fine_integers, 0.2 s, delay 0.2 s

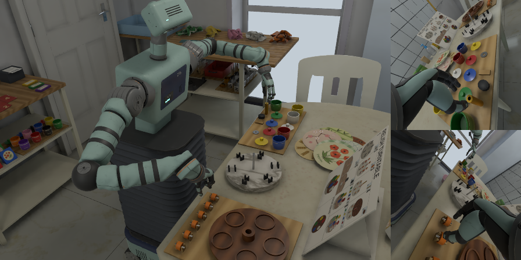R 374 -254 832, 0 0 -100, 24 97 0, 21, tips 13 16 104, 13 63 106, 5 36 62. L 358 451 861, 0 0 -100, -78 62 0, 32, tips 13 -18 104, 20 -62 105, 5 -62 105. Base. Camera 819 -1021 1637, -44 72 -53, 87 48 -7
37414,-25410,83176,-3837,-31141,-43,2120,1270,1580,10450,1252,6278,10563,537,3642,6237,35850,45097,86102,13672,-28245,-4,3164,1280,-1754,10408,1990,-6170,10500,548,-6188,10533,0,0,0

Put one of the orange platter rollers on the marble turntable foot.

39029,-22044,80534,-342,-31366,-138,2084,1298,1633,10451,1238,6298,10564,532,3715,6244,35860,45126,86063,13668,-28243,8,3192,1292,-1763,10418,1985,-6113,10493,545,-6209,10539,-5,10,2
